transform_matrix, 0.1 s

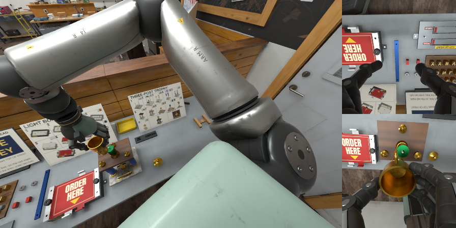R 469 46 369, 0 0 -100, -12 -99 0, 51, tips 0 -37 145, 23 25 147, 0 32 147, -23 21 147. L 513 500 262, 0 0 -100, 33 94 0, 55, tips 0 37 144, 23 -102 129, 0 -36 147, -23 -103 129. Base. Camera 117 -47 785, 51 -42 -75, -63 -77 0
right matrix: 0.992 -0.124 0.002 0.469 -0.124 -0.992 -0.002 0.046 0.002 0.001 -1.000 0.369; gripper: 0.051; thumb: 0.000 -0.037 0.145; index: 0.023 0.025 0.147; middle: 0.000 0.032 0.147; ring: -0.023 0.021 0.147
left matrix: -0.943 0.333 -0.005 0.513 0.333 0.943 -0.002 0.500 0.004 -0.004 -1.000 0.262; gripper: 0.055; thumb: 0.000 0.037 0.144; index: 0.023 -0.102 0.129; middle: 0.000 -0.036 0.147; ring: -0.023 -0.103 0.129
base: 0.000 0.000 0.000

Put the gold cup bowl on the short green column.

right matrix: 0.994 -0.106 0.015 0.482 -0.106 -0.994 -0.014 0.036 0.016 0.012 -1.000 0.362; gripper: 0.037; thumb: 0.000 -0.021 0.142; index: 0.023 0.015 0.145; middle: 0.000 0.024 0.145; ring: -0.023 0.013 0.144
left matrix: -0.943 0.333 -0.004 0.513 0.333 0.943 -0.002 0.500 0.003 -0.003 -1.000 0.262; gripper: 0.056; thumb: 0.000 0.038 0.145; index: 0.023 -0.101 0.130; ring: -0.023 -0.102 0.129
